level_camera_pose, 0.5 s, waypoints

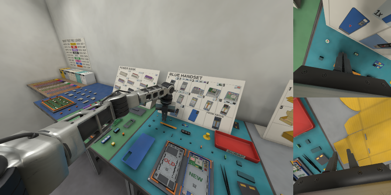R 446 337 102, 0 100 0, 76 0 -65, 29. L 112 407 494, 0 100 0, 96 0 -29, 3. Base. Camera 421, 0 46 89, 100 0 0
R611584275500600500576500435029 L528602374500600500596500471003 B500500500

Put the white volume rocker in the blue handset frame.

L531594364500600500596500472000
